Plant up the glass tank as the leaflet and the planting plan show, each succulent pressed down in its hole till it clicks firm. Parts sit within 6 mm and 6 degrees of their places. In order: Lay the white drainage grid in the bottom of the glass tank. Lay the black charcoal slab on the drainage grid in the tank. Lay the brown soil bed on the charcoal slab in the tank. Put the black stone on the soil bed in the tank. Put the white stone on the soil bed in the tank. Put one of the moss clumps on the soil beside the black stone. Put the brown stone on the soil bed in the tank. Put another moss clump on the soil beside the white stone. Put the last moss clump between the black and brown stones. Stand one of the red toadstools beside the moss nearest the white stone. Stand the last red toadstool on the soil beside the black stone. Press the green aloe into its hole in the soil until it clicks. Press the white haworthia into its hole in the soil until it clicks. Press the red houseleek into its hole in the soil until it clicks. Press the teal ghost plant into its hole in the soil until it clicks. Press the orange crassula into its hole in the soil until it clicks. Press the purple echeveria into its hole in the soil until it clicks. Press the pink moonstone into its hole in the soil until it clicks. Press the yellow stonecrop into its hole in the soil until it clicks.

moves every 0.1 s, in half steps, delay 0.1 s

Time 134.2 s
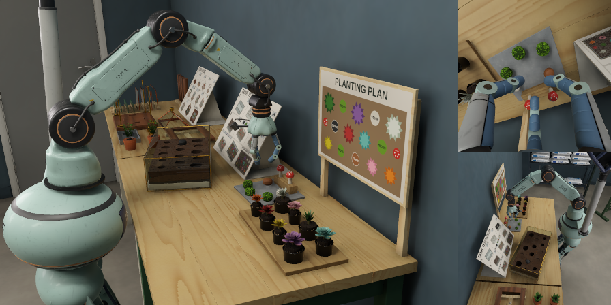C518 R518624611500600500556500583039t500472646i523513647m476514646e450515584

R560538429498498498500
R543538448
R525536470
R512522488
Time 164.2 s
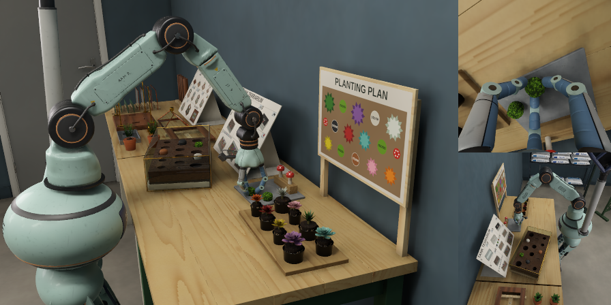C518 R505647604500600500559500581028t500478646i520511647m481511646e454519583

R500478500m511493495
R498452502
R489430508
R477420517
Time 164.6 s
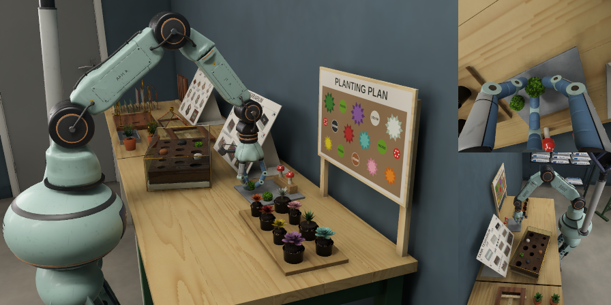C518 R505640604500600500559499581028t500478646i519511647m481511646e451516582

R461418526
R448426536
R434434544
R427444551
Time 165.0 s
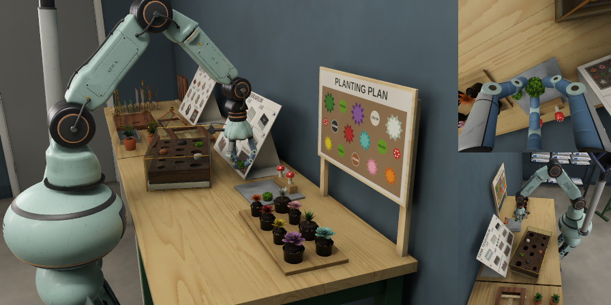C518 R495624611501600500559499581028t500478646i519511647m481511646e440504582

R422456554500500500500
R420466556
R416474557
R416480557
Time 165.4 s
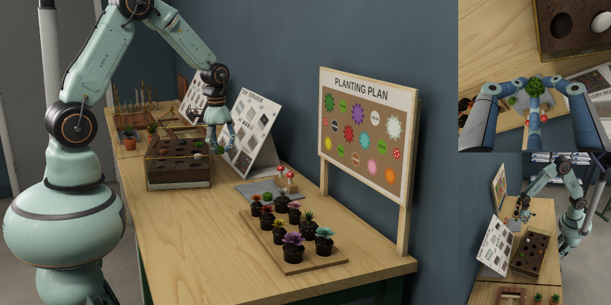C518 R478615622502600500559499581028t500478646i519511647m481511646e427496584

R415488559
R413496559
R413508559
R418518558
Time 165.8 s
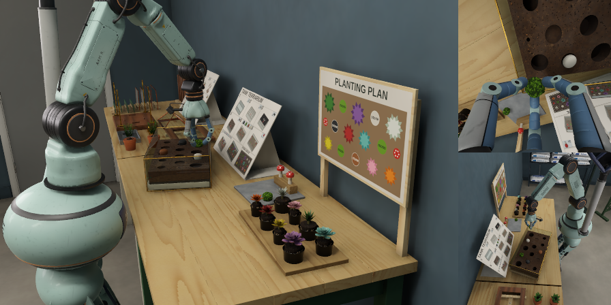C518 R459613635502600500559499581028t500478646i519511647m481511646e417492587

R425534553
R434548544
R459552528
R482544513i487494494
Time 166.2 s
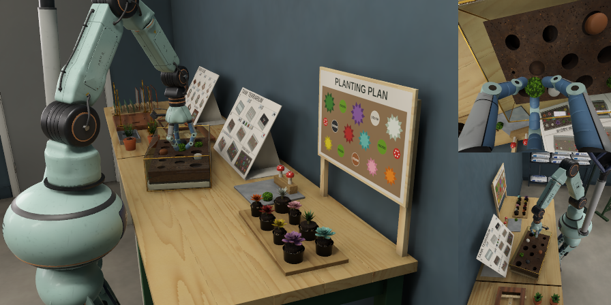C518 R444621645501600500559499581028t500478646i519511647m481511646e413494594

R493526505
hold
hold
hold
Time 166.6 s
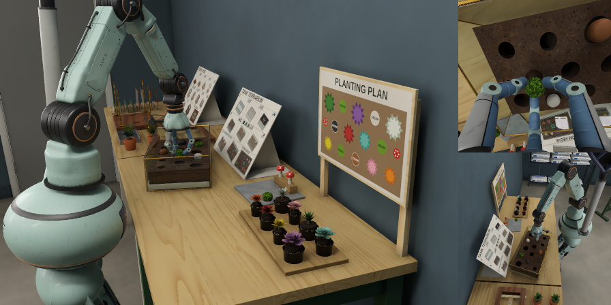C518 R442625646501600501559499581028t500478646i519511647m481511646e415496598

R502516500
R500530500
R500534500
R500526500
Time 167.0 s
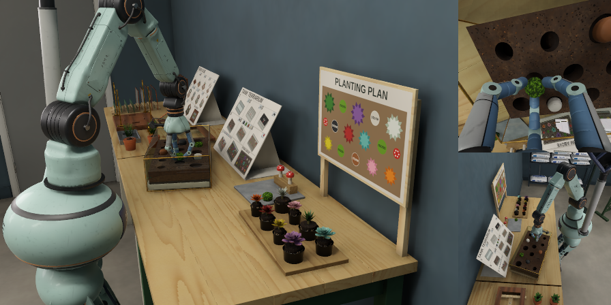C518 R443629646501600501559499581028t500478646i519511647m481511646e416498600

R500514498
hold
hold
R500500500
Rt500507497i491496496m508494496
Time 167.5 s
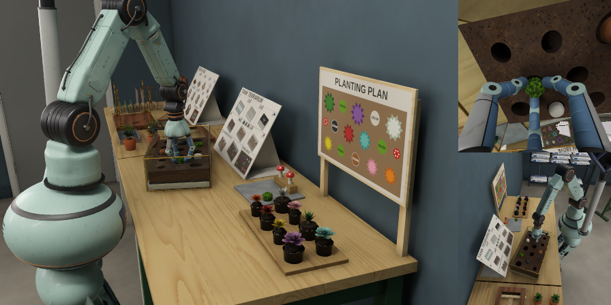C518 R443632646501600501559499581028t500478646i519511646m481511646e417500602

Rt500502499i497498499m503498499
Rt500499500i501500500m499501500
Rt500497500i503501500m498502500
Rt500496500i503502500m497502500
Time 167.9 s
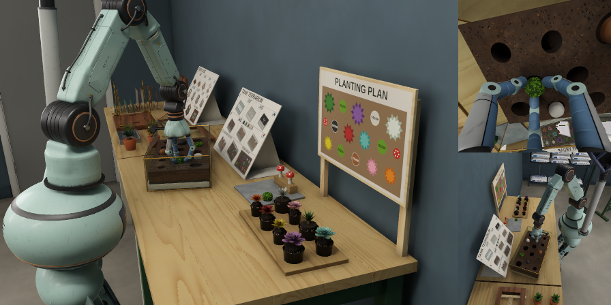C518 R443632646501600501559499581031t500477647i520512647m479512647e417500602

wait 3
Ri501500500
hold
hold
R500478500
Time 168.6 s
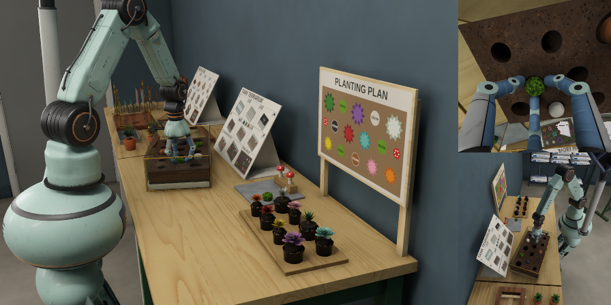C518 R443632646501600501559499581038t500473647i523513647m477513647e417500602

R502454498
R516442486
R537442474
R559452459
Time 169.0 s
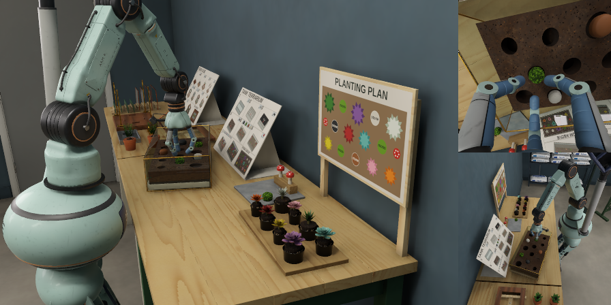C518 R445622644501600501559499581038t500473647i523513647m477513647e415496597

R575466447
R582482442
R583492440498502500500
R585498441
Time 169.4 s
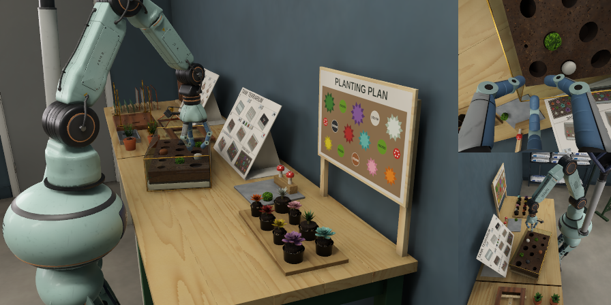C518 R461616633500600501559499581038t500473647i523513647m477513647e418493588

R585502441
R583506440
R583512440
R583514440
